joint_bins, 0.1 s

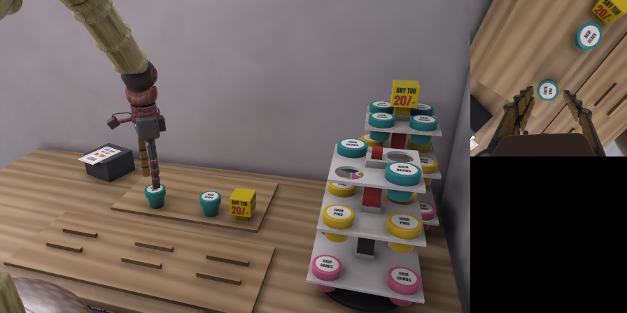R joints -15 29 23 86 1 42 57, 635 163 107, 0 1 -100, -68 -73 0, 68. Torso joints 262. Base. Camera -122 -487 618, 80 42 -43, 45 -89 -4

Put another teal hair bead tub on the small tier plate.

128 128 128 128 128 128 128 130 128 128 128 128
